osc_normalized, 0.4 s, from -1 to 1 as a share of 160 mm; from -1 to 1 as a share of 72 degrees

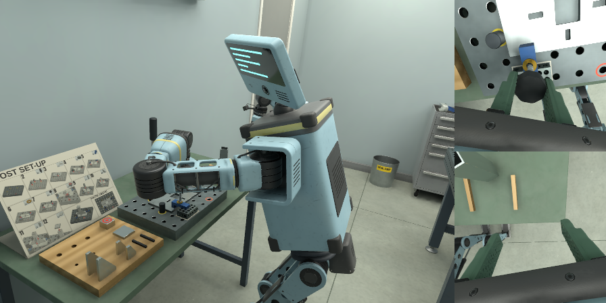R 346 -436 208, 14 2 -99, 14 -99 0, 81. L 428 128 118, 0 0 -100, -42 -91 -1, 34. Base. Camera -216 1086 719, 40 -85 -35, -89 -45 6

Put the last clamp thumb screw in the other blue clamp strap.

[0.000, 0.000, 0.000, 0.000, 0.000, 0.000, -0.47, 0.015, -0.001, -0.029, 0.000, 0.000, 0.000, 0.56, 0.000, 0.000, 0.000]
